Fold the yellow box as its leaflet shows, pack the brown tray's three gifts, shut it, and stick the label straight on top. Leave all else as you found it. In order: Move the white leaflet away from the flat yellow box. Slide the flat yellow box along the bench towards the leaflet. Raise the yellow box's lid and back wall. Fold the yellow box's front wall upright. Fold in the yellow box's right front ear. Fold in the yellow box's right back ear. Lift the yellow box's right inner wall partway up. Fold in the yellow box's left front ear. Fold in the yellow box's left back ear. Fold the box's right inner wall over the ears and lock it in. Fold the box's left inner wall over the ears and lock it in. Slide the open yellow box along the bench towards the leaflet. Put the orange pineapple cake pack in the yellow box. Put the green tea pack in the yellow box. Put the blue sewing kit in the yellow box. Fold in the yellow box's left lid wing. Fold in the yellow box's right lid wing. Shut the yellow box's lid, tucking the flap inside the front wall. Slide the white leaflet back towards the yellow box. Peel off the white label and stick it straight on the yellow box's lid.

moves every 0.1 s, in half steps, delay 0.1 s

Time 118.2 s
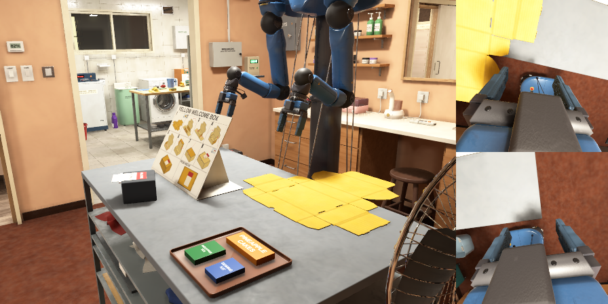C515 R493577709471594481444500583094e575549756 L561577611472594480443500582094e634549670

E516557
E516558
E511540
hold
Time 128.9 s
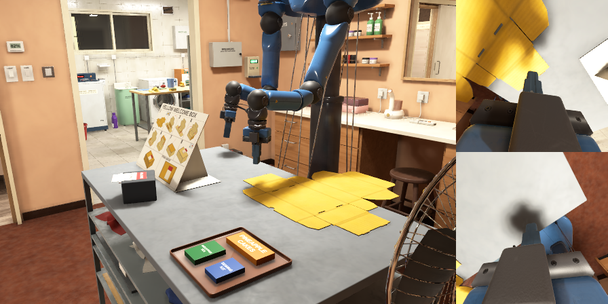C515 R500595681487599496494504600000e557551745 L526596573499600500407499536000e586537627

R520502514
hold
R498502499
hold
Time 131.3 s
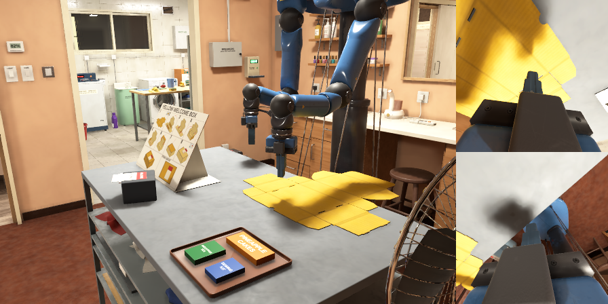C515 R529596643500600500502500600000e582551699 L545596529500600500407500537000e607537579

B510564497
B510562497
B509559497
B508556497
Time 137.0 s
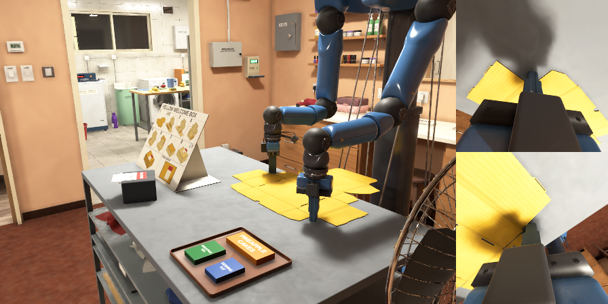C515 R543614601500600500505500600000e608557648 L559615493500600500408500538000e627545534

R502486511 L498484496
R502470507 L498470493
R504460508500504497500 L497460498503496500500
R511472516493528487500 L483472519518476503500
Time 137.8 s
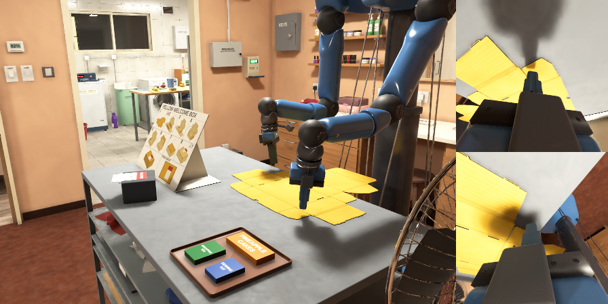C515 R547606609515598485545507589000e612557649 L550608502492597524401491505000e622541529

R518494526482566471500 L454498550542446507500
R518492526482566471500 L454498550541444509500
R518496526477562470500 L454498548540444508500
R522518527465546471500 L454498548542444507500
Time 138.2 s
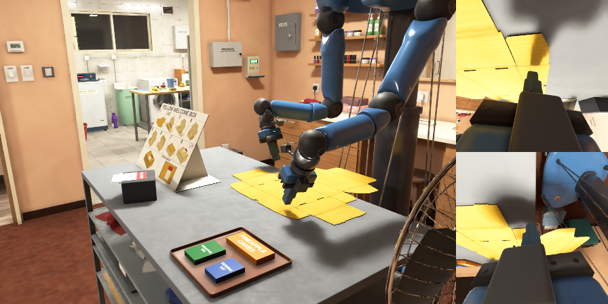C515 R550605614523590463581504559000e616557649 L541608511475586544407490466000e621540528

R529540525448530476500 L454496543540448508500
R531548521441524478500 L472498527524468505500
R533546515439524478500
R535540494441522482500
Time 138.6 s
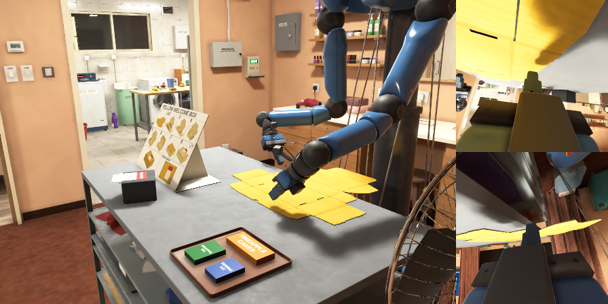C515 R556612619524565428594501533000e618557646 L533607520455572552424500434000e624542530

R537534471443520486500
R540530455446520489500
R536526452454518490500
R523516470474510495500
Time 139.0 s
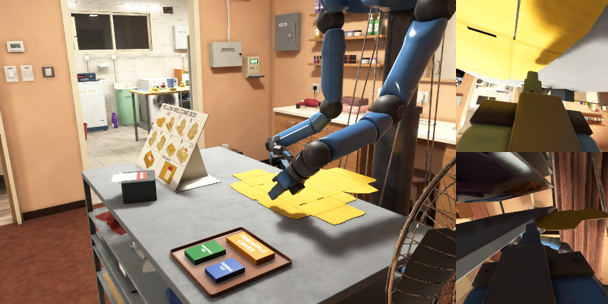C515 R564620614515522404599501516000e613557647 L532607520454572552425500434000e624542530

hold
hold
R502500501501500498500
hold
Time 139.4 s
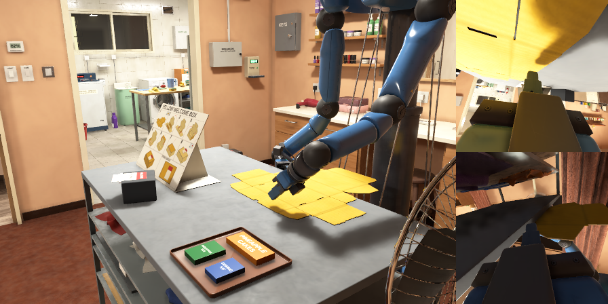C515 R567622610511510401599501511000e610557648 L532607520454572552425500434000e624542530

hold
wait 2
R502500501
hold
hold
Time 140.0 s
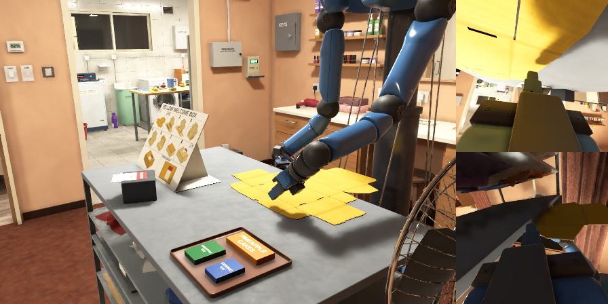C515 R567622611511511401599500511000e610557647 L532607520454572552425500434000e624542530

hold
R517498471493496500500 L500514500
R536498442486490499500 L498528499500502500500
R543498434482488497500 L500526497
R540498438482490497500 L500518497
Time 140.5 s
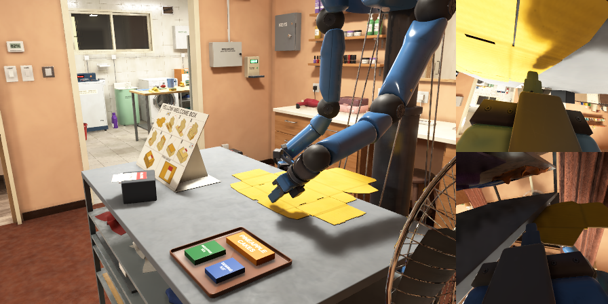C515 R571622604515505401599500515000e611557648 L532610520455572552424500435000e622541529

R534492445487492497500 L500516500
R527484458488494499500 L500520500
R514472475494496498500 L500522500
R500458490498498499500 L500522500500500497500
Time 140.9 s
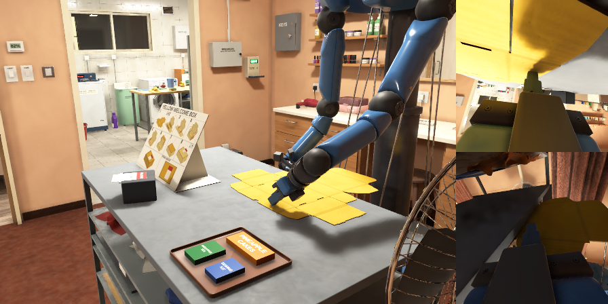C515 R579620592522494403598501522000e610557648 L532612519454571553424499435000e621539528

R492438494500496500500
R489424492503492500500
R483420489507486500500 L502522501
R475422483507480500500
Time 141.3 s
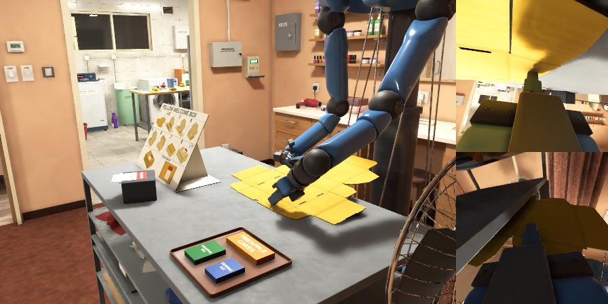C515 R579607591526495403597501526000e622556649 L532612519454571553424500435000e620539527

R466426479506480502500
R457430474504482501500
R453438472503486500500
R452446471502492501500
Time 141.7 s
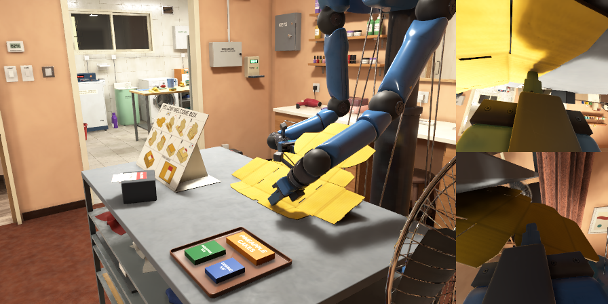C515 R572588587541501409591500541000e619556650 L532612519454571553424500435000e620539528

R452452471502496501500
R461462475503498500500
R497504498498500499500
R535548519495502496500
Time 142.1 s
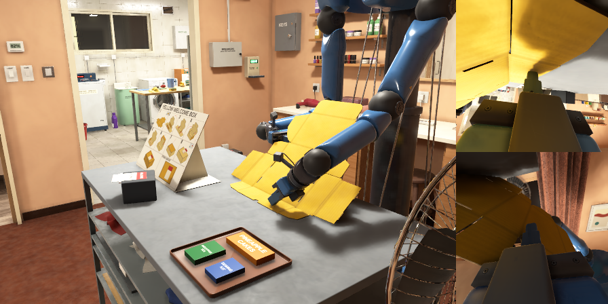C515 R564579582544503410590501544000e614557649 L532612519454571553424500435000e621539528

R551568529497508498500
R547572528498516499500
R539578522494522498500
R531582516490524497500
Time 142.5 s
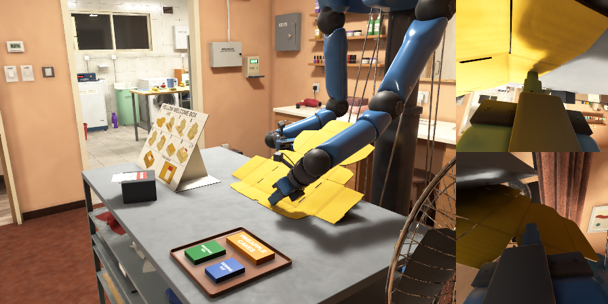C515 R574592588538499407593500538000e622556650 L532612519454571553424500435000e620539528

R520582510492520497500
R511582506497512498500 L500518500
R502574501500506500500 L500498500
R498558499502504501500 L502472501
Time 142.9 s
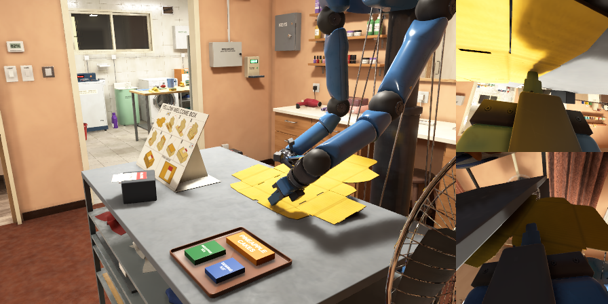C515 R579612592523492403597501523000e617557648 L532611519454571553424500435000e621540528

R501532498 L509452504502502501500
L523448513505504504500
L548466526513508510500
L569488538521512516500
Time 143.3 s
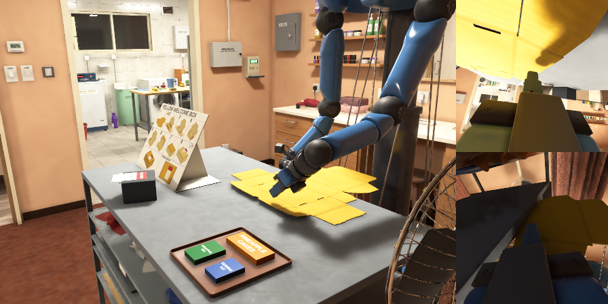C515 R579618591522493403598501522000e613557648 L535602521454569556423500436000e629545532

L574506539522514517500
L568514537519514515500
L553526530
L537534523504502501500
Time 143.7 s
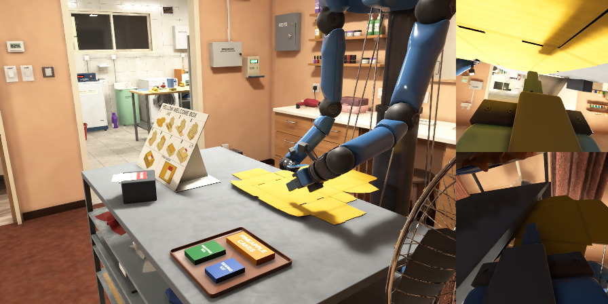C515 R579618591522493403598501522000e613557648 L551604529453555569417500444000e640551537

L520522513
R500500500 L506508505
hold
L500500500
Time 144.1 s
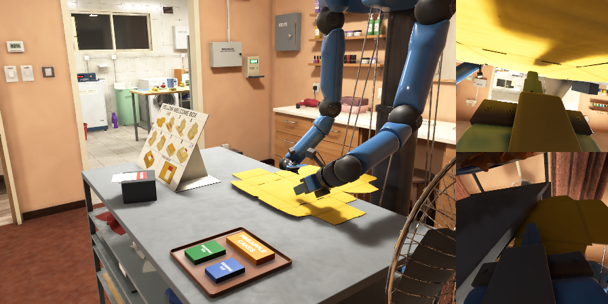C515 R579618591522493403598501522000e613557648 L555608532453554570417500444000e642552538

hold
hold
L502500501
hold
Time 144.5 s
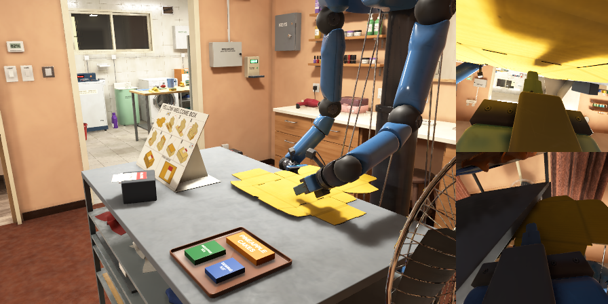C515 R579618591522493403598501522000e613557648 L555608532454554570417501444000e642552538

L502500501
hold
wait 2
L500508497499500502500
L500516497
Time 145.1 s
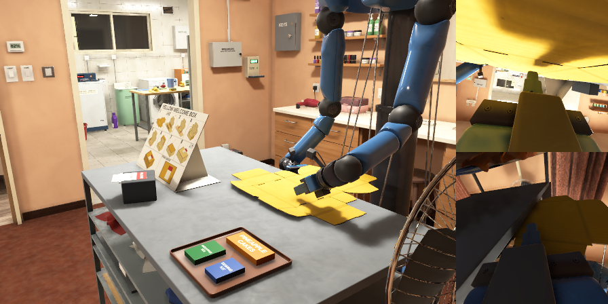C515 R579618591522493403598501522000e613557648 L555608532454554570417501444000e642552538

L501518498
R500496500 L500516500
R497474500500498497500 L500516500
R496452499 L502520501500502500500
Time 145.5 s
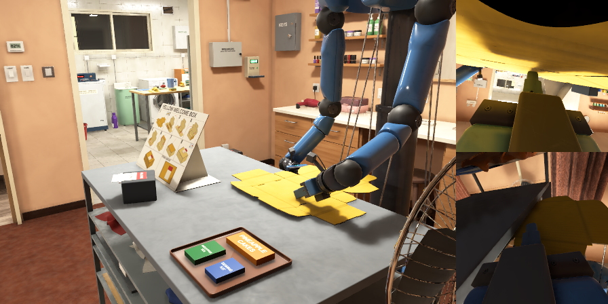C515 R579617591522493403598501522000e615557648 L554611531453554570417499444000e640551537

R492440494503496500500
R484436488504494501500
R473438482510490503500 L503522502
R466444479516488505500
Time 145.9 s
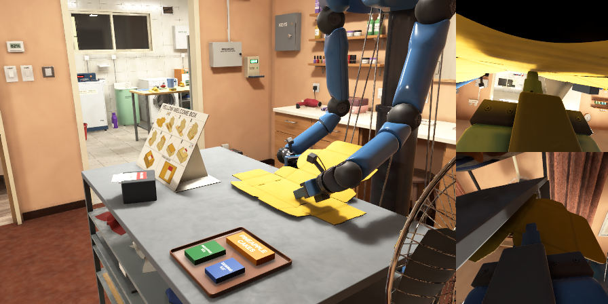C515 R577604590526497404597500526000e624556649 L554611531453553571416498445000e639550536

R457454474521492506500
R449462468524500505500
R439476464527508508500
R436490462528516509500
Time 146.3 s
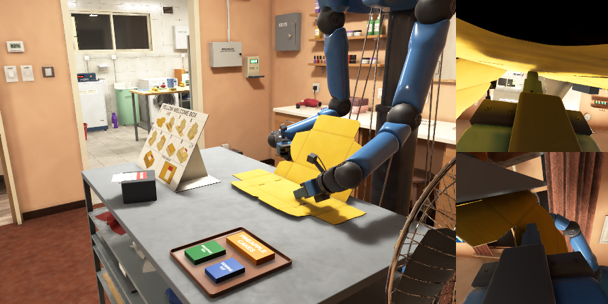C515 R569595585530513406595499531000e623556650 L554611531452552571416498445000e639550536

R439504461530520507500
R445516466529520505500
R449522468529520505500
R452522471528520503500
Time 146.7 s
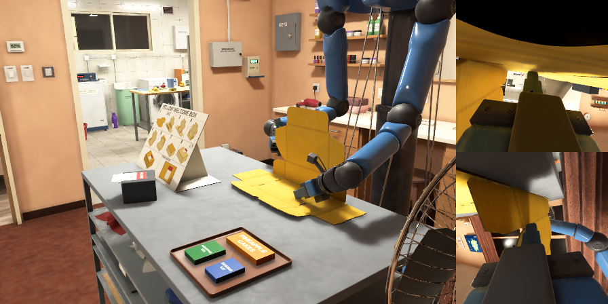C515 R555595577515538409599500516000e621556652 L554611531452552571416498445000e639550536

R469514481516512502500
R491504496502502501500
R519494515487488497500
R540486533475474496500
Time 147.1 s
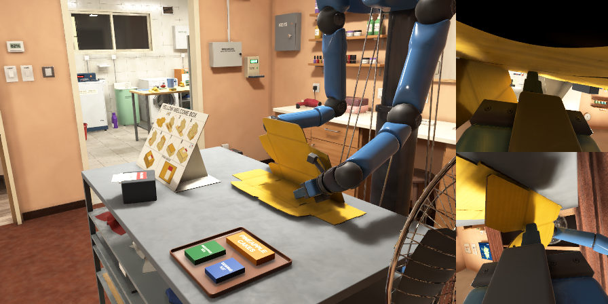C515 R551597574509546412600500510000e620556652 L554611531452552571416498445000e639550536

R539490545478474496500
R523498553487480497500
R506502562500486500500
R488504569510492503500
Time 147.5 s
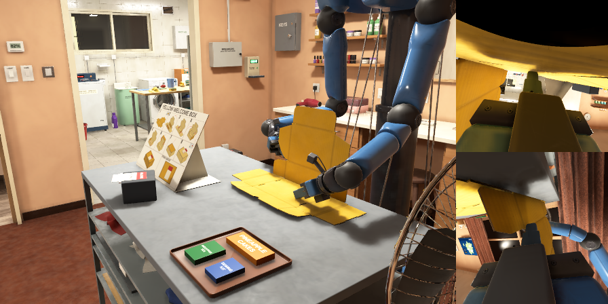C515 R559595585526533409596500527000e620556650 L554611531452552571416498445000e639550536

R473506575519496505500
R459506570525496507540
R430504529536486512540
R404502484547472518540
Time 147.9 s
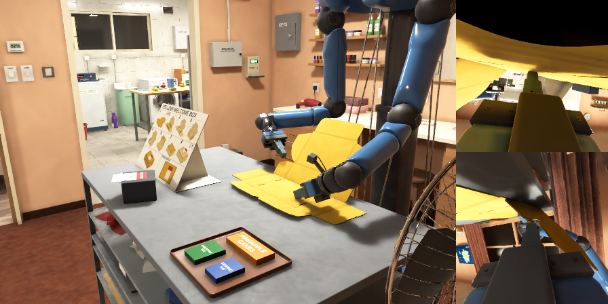C515 R553596600526546415596500529000e616557648 L554611531452552571416498445000e639550536

R399508451553470520540
R409520431552478517540
R430532414548492516529
R450538401543506516500
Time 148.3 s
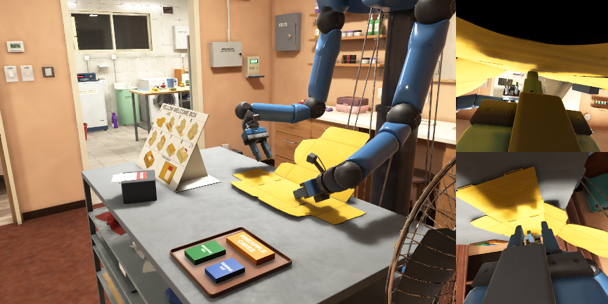C515 R531599589531580448588497547052e587554641 L554611531452552571416498445000e639550536

R463540397542512514500
R469540396539512515500
R472532395535502514500
R474524399530492510500
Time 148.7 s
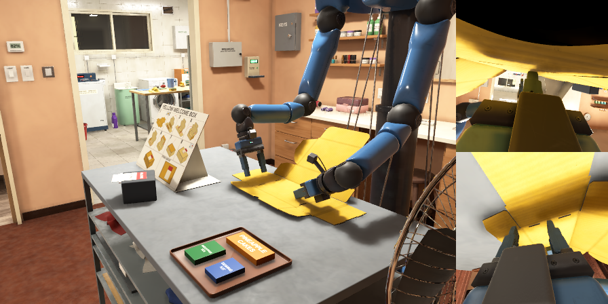C515 R524607569519594471591494540060e579550629 L554611531452552571416498445000e640550536

R477514417522488507500
R483504439516486505500
R486500452515488504500
R486500452512488504500
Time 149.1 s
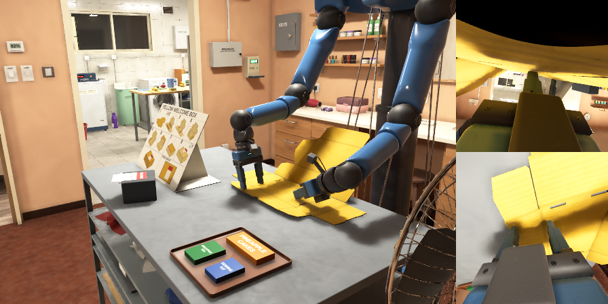C515 R519610549515599492588491548059e565534606 L554611531452552571416498445000e640550536

R487500457510488503500
R491500476
R496502492503498500500
R498504499502500501500
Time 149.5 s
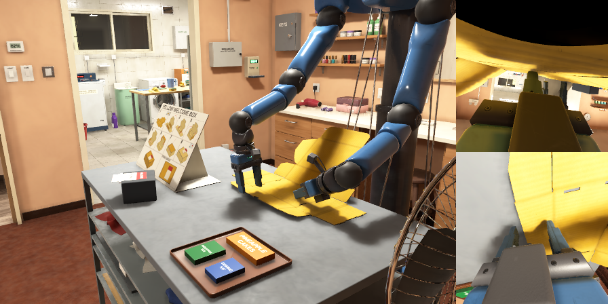C515 R517609542513599499584489552060e560524597 L554611531452552571416498445000e640550536

hold
hold
hold
hold
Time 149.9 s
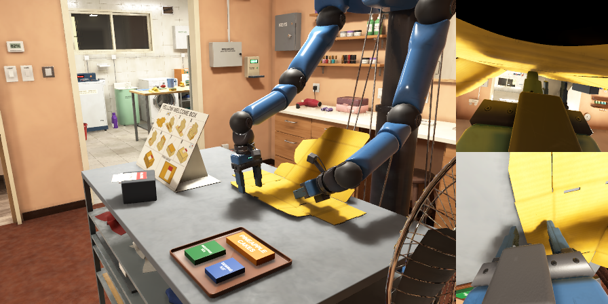C515 R517609542513599499585490552060e561524597 L554611531452552571416498445000e639550536

R495504496
hold
R495504496
hold
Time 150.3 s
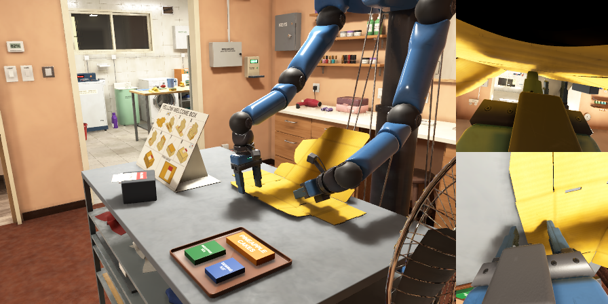C515 R517610542513599499585490552060e560523596 L554611531452552571416498445000e640550536

hold
R503514500 L505524504
R509526504 L505528504
R514520505
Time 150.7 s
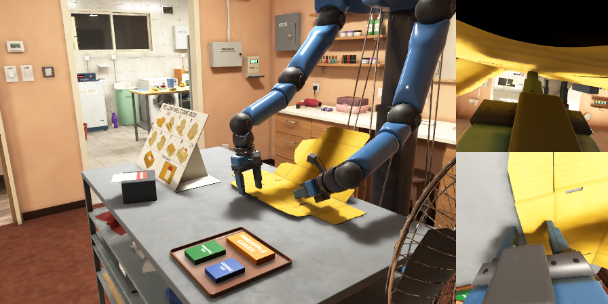C515 R518612542513599499585490552060e560523596 L554611531452552571416498445000e639550535

R511506506
R509492504500502497500
R509480504498502496500
R514472508495500496500
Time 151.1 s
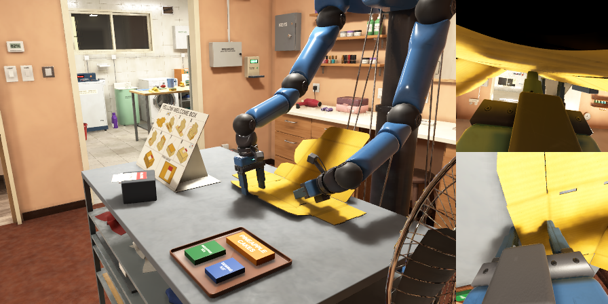C515 R520610544513599498585490552060e565530601 L554611531452552571416498445000e639550535

R517470511494500495500
R520470513492502491500
R523472515490502490490
R523478515488500489500
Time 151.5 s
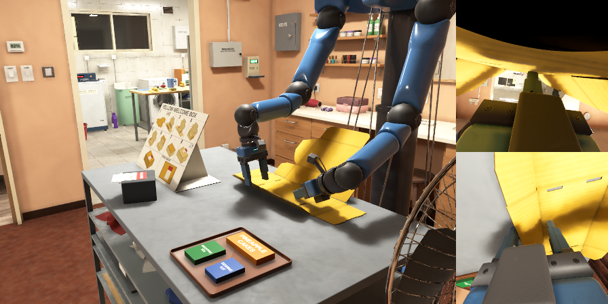C515 R525602546517598490585491552060e570538608 L554611531452552571416498445000e639550535

R523484515487502487476
R523490515485502483500
R523496515485502481476
R517502513485504481500
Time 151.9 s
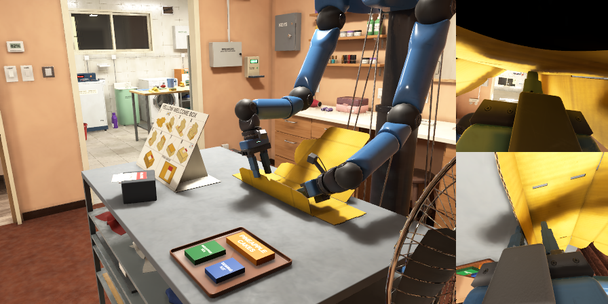C515 R530599549526594478585488552027e573543616 L554611531452552571416498445000e639550535

R513508510486504482500
R508522506493502487500
R504534501
R501542498
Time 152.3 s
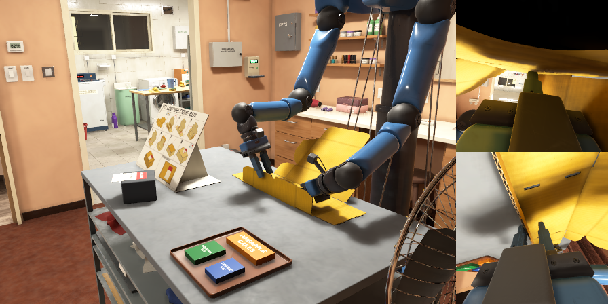C515 R531601551533590471585485551027e573544618 L554611531452552571416498445000e639550535

R498542499500500500493 L505528504
R494532495493500512500
R490522493487500523473 L504526505
R486510492491500516500 L507508508
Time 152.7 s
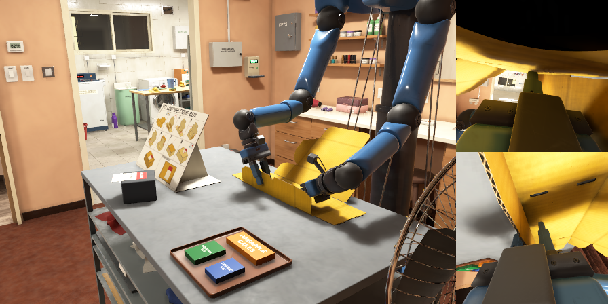C515 R530607550524591465585497552026e576547621 L554611531452552571417498445000e639550535

R486506492496500505500 L511490508
L506470505
R497502498 L503454500494498495500
L497438478477496480500
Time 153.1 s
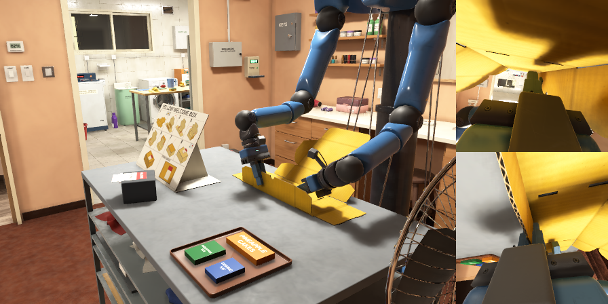C515 R528608549523590464585499552007e576547621 L556607532453554570417500445000e643552538

L490424454459492461500
L485420441448490453500
L485428433447490454500
L475456423461492478500
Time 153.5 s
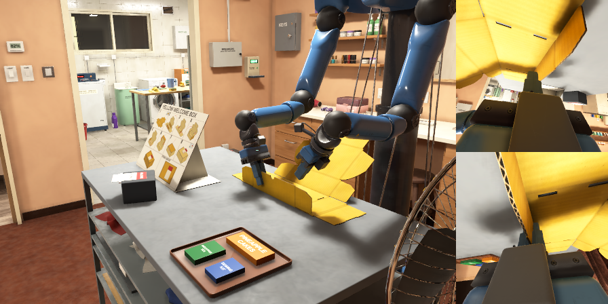C515 R528608549523590464585499552007e576546621 L554590522469584545421504439000e640551539

L463492417476498505500
L469542429490508513500
L480582447500516507500
L491598466501520498500
